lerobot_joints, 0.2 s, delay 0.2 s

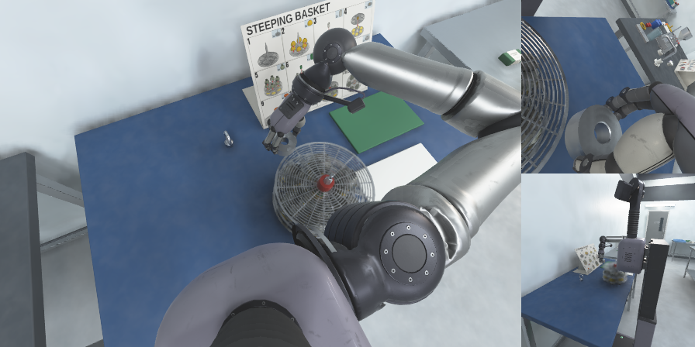R joints 104 87 77 126 -55 -75 -68, 327 -184 201, 1 0 -100, -22 97 0, 47, tips 13 9 105, 20 70 105, 5 69 105, -8 36 47. Torso joints 847. Base. Head -24 67. Camera 104 -26 646, 36 -16 -92, -41 -91 0
{"j1.pos": 104.4, "j2.pos": 86.5, "j3.pos": 77.0, "j4.pos": 126.1, "j5.pos": -55.1, "j6.pos": -74.7, "j7.pos": -68.1, "grip.pos": 59, "thumb_x.pos": 13.4, "thumb_y.pos": 9.5, "thumb_z.pos": 104.5, "index_x.pos": 20.4, "index_y.pos": 69.8, "index_z.pos": 105.4, "middle_x.pos": 5.4, "middle_y.pos": 69.3, "middle_z.pos": 105.0, "ring_x.pos": -8.2, "ring_y.pos": 35.7, "ring_z.pos": 47.3, "t1.pos": 847.5, "forward.pos": 0.0, "left.pos": 0.0, "turn_left.pos": 0.0, "pan.pos": -23.9, "tilt.pos": 67.1}

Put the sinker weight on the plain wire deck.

{"j1.pos": 107.8, "j2.pos": 102.6, "j3.pos": 85.8, "j4.pos": 135.3, "j5.pos": -45.8, "j6.pos": -99.0, "j7.pos": -81.8, "grip.pos": 41, "thumb_x.pos": 16.5, "thumb_y.pos": 46.2, "thumb_z.pos": 94.3, "index_x.pos": 18.2, "index_y.pos": 50.1, "index_z.pos": 102.3, "middle_x.pos": 5.2, "middle_y.pos": 50.8, "middle_z.pos": 100.0, "ring_x.pos": -8.2, "ring_y.pos": 35.8, "ring_z.pos": 47.3, "t1.pos": 846.8, "forward.pos": 0.0, "left.pos": 0.0, "turn_left.pos": 0.0, "pan.pos": -23.9, "tilt.pos": 67.0}
